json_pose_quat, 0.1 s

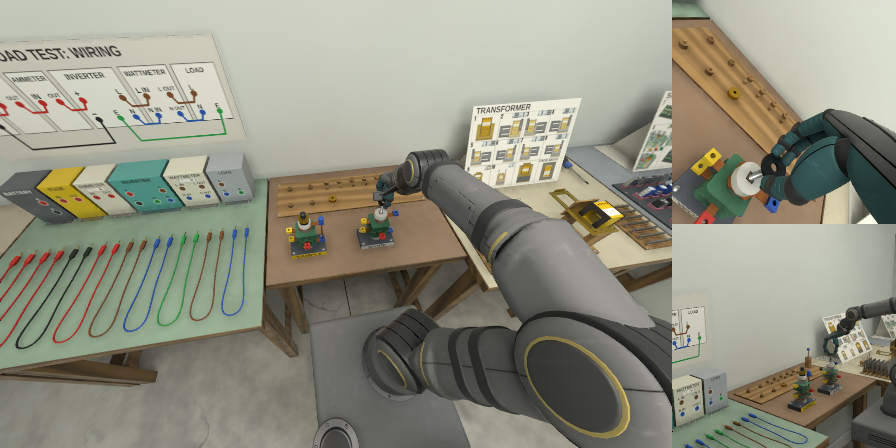R 405 -55 175, 0 0 -100, 100 -2 0, 21, tips 13 23 104, 20 57 105, 5 56 104. Base. Head -10 52. Camera 13 146 613, 61 -11 -79, -17 -99 0
{"arm": {"position": [0.405, -0.055, 0.175], "rotation": [0.003, 0.712, 0.702, -0.001], "gripper": 0.021, "thumb": [0.013, 0.023, 0.104], "index": [0.020, 0.057, 0.105], "middle": [0.005, 0.056, 0.104]}, "base": [0.000, 0.000, 0.000], "head": [-0.173, 0.909]}

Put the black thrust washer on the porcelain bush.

{"arm": {"position": [0.405, -0.055, 0.173], "rotation": [0.002, 0.713, 0.702, -0.001], "gripper": 0.006, "thumb": [0.013, 0.032, 0.102], "index": [0.019, 0.051, 0.104], "middle": [0.005, 0.052, 0.104]}}
